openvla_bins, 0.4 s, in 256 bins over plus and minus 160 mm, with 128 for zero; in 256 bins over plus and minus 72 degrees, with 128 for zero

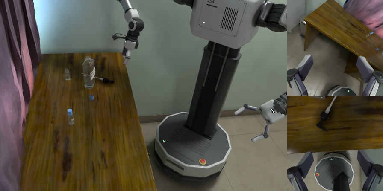R -113 -211 1517, -33 79 52, -15 -58 80, 96. L 357 115 926, -85 51 14, -44 -83 34, 96. Camera 906, 8 -79 -61

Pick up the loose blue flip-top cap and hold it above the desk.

128 137 134 128 128 128 255 127 136 134 128 128 128 255
